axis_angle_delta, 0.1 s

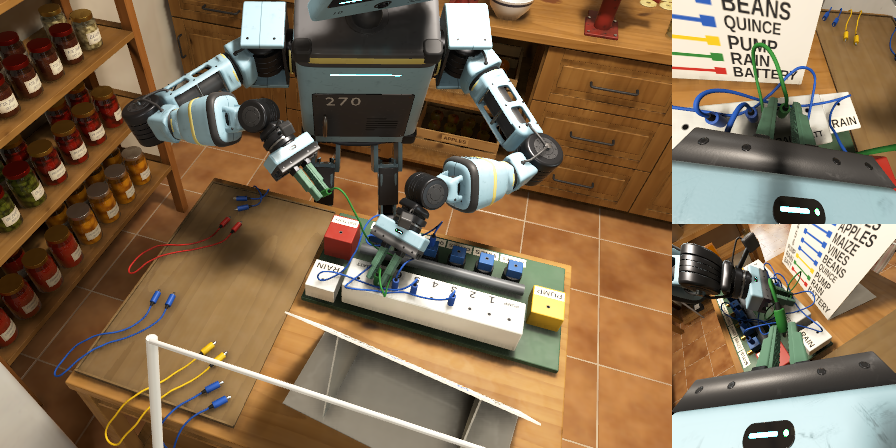R 480 -103 227, 58 63 -51, 74 -68 1, 13. L 611 19 106, 60 -48 -64, -62 -79 1, 19. Base. Camera 1311 -75 1023, -68 0 -73, 0 100 1

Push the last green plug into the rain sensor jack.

right position: 0.0 0.0 0.0; gripper: 0.0
left rotation: 0.69 0.59 -0.41 0.2; gripper: 2.3
base: 0.0 0.0 0.0
